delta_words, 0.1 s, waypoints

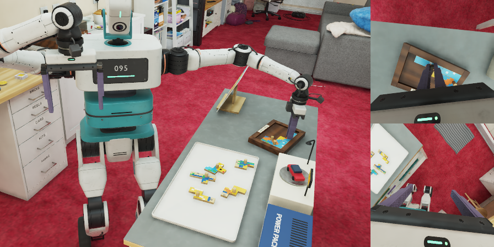R -287 478 898, 0 100 0, -96 0 -28, 128. L 531 783 1319, 0 100 0, -11 0 -99, 11. Base. Camera 825, 4 50 87, 100 -7 0

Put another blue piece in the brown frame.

R near 1 L down 2 ccw 1 open 9
